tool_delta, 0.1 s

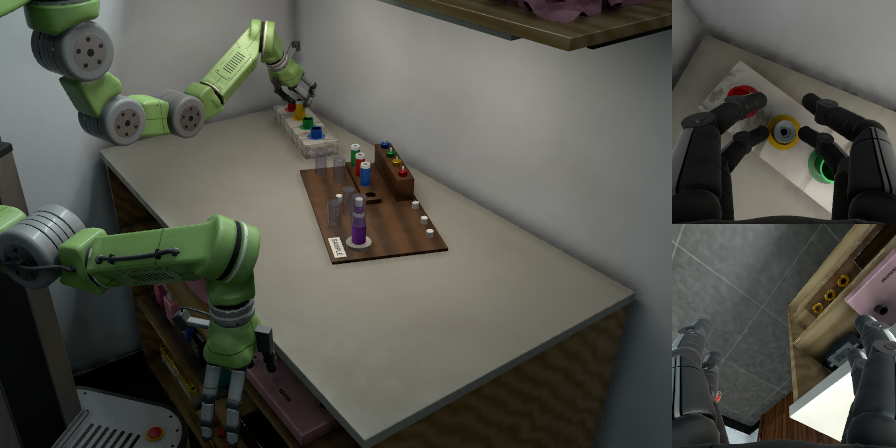R -143 716 724, 0 100 0, 28 0 96, 126, tips 18 -74 147, 18 74 147, -18 74 147, -18 -74 147. L -102 658 1807, 34 80 50, 83 0 -56, 32, tips 18 24 147, 18 -24 146, -18 -23 146, -18 23 146. Base. Camera 1556, 0 51 86, 100 1 0

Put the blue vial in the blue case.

R500500500500500500500 L510500488500500500501t500500499i500500500m500499500r500501500 B500500500
